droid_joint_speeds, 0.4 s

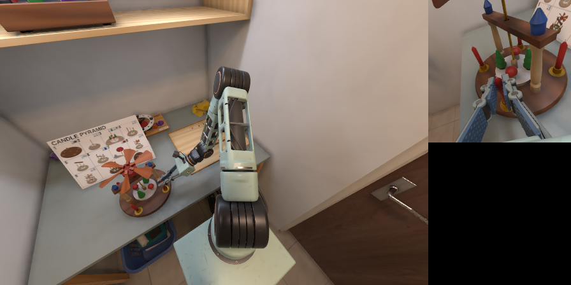R joints 33 59 17 121 -111 -47 8, 414 138 109, 11 86 -49, 99 -14 -1, 12. Torso joints 435. Base. Camera -13 93 789, 57 -35 -74, -53 -85 0

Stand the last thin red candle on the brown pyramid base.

[-0.01, 0.07, -0.01, -0.04, 0.01, 0.01, -0.04, 0.94, 0.000, 0.000, 0.000, 0.000]
